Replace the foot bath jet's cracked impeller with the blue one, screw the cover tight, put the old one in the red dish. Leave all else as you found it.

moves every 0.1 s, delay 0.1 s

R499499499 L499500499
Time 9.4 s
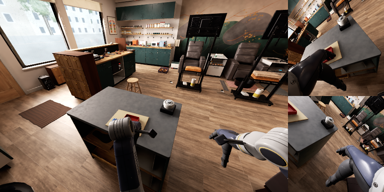C533 R578607312500600500518500598096t515488623i521606624m504606625r487607622l472604602e620596238 L489619335500600500482500402096t515512623i521394624m504394625r487393622l472396602e500620257

B501498502
B503493506
B506487511
B509480517
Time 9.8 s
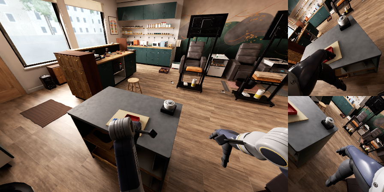C533 R578606312500600500518500598096t515488623i521606624m504606625r487607622l472604602e620596237 L490619335500600500482500402096t515512623i521394624m504394625r487393622l472396602e500620257

B511473523
B514467529
B517462534
L500499499 B520457538
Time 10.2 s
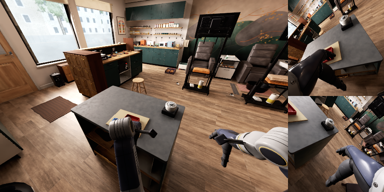C533 R578607312500600500518500598096t515488623i521606624m504606625r487607622l472604602e618596236 L489619335500600500482500402096t515512623i521394624m504394625r487393622l472396602e498620257

B522452541
B523448545
B525445549
B527443551
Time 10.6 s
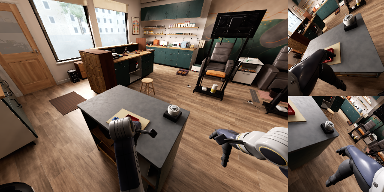C533 R578607312500600500518500598096t515488623i521606624m504606625r487607622l472604602e617596235 L489619335500600500482500402096t515512623i521394624m504394625r487393622l472396602e498620256

B528441552
B528439554
B529438555
B529438555
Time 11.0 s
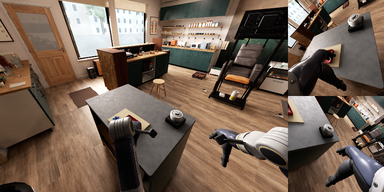C533 R578607312500600500518500598096t515488623i521606624m504606625r487607622l472604602e617596234 L489619335500600500482500402096t515512623i521394624m504394625r487393622l472396602e497620256

B529439554
B528441552
B526443550
B525446548
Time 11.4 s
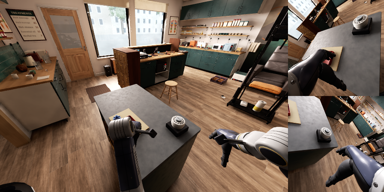C533 R577607312500600500518500598096t515488623i521606624m504606625r487607622l472604602e616596235 L489619335500600500482500402096t515512623i521394624m504394625r487393622l472396602e497620256

B524449545
B521453541
B519458537
B517463533
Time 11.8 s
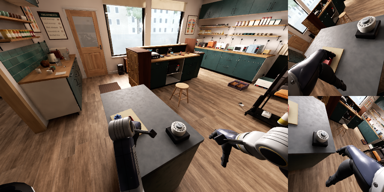C533 R577607312500600500518500598096t515488623i521606624m504606625r487607622l472604602e617595235 L489619335500600500482500402096t515512623i521394624m504394625r487393622l472396602e497620256

B514468528
B511475522
B508481517
B505487511
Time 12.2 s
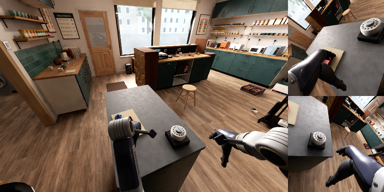C533 R577607311500600500518500598096t515488623i521606624m504606625r487607622l472604602e618595237 L488619334500600500482500402096t515512623i521394624m504394625r487393622l472396602e498620256

B502494505
hold
hold
hold
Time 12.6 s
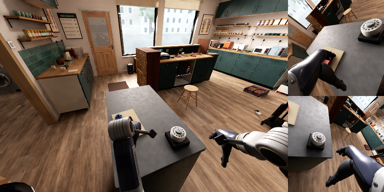C533 R577607311500600500518500598096t515488623i521606624m504606625r487607622l472604602e620595238 L489619334500600500482500402096t515512623i521394624m504394625r487393622l472396602e500620257

hold
hold
hold
hold
